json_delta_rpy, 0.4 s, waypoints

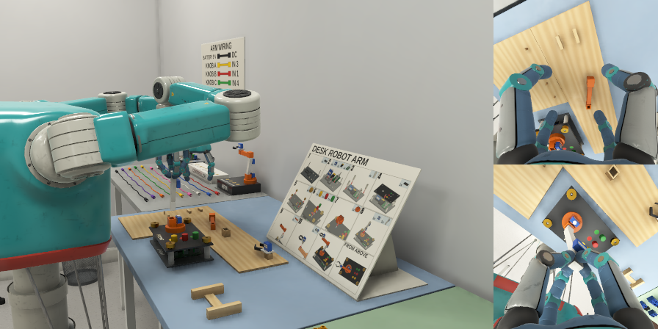R 345 -5 202, 1 1 -100, -19 -98 -1, 9, tips 0 -10 123, 9 0 123, 0 12 123, -10 0 123. L 525 198 141, 1 1 -100, 96 29 1, 85, tips 0 51 123, 48 0 124, 0 -48 124, -48 0 124. Base. Camera -148 -1095 450, 54 82 -19, 83 -55 -1

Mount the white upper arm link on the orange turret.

{"right": {"position": {"x": -6.1, "y": 1.7, "z": -12.0}, "rotation": {"roll": 0.0, "pitch": 0.3, "yaw": 0.0}, "grip": 0.00, "thumb": {"thumb_x": 0.0, "thumb_y": 23.9, "thumb_z": -16.7}, "index": {"index_x": -30.0, "index_y": 1.0, "index_z": -25.0}, "middle": {"middle_x": 0.0, "middle_y": -34.0, "middle_z": -27.1}, "ring": {"ring_x": 31.4, "ring_y": 0.5, "ring_z": -25.4}}, "left": {"position": {"x": 0.0, "y": -0.2, "z": 0.2}, "rotation": {"roll": 0.0, "pitch": -0.1, "yaw": -0.3}, "grip": 0.75, "thumb": {"thumb_x": 0.0, "thumb_y": 2.6, "thumb_z": 0.1}, "index": {"index_x": 5.8, "index_y": 0.0, "index_z": -0.3}, "middle": {"middle_x": 0.0, "middle_y": -5.7, "middle_z": -0.2}, "ring": {"ring_x": -5.9, "ring_y": 0.0, "ring_z": -0.3}}, "base": {"forward": -0.6, "left": 0.0, "turn_left": 0.0}}
